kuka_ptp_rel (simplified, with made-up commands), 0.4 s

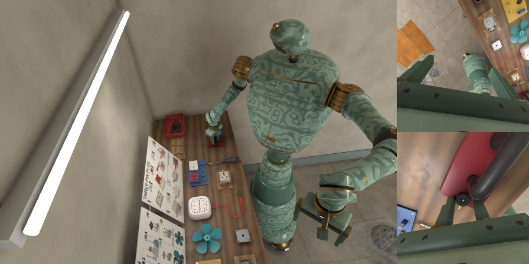R joints -40 25 11 120 55 -97 -53, 139 -379 904, -2 -1 -100, -100 7 2, 33. L joints 105 42 -95 62 139 -122 62, 548 364 1314, 0 0 -100, 0 -100 0, 110. Torso joints 536. Base. Camera 969 378 2037, -50 -54 -68, -66 74 -11

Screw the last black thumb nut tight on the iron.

R: PTP_REL {A1 1.19, A2 -5.59, A3 3.03, A4 -0.04, A5 -1.44, A6 -3.07, A7 11.82}
R: GRIP(12.4)
L: PTP_REL {A1 0.06, A2 0.04, A3 -0.01, A4 0.07, A5 0.05, A6 -0.04, A7 0.06}
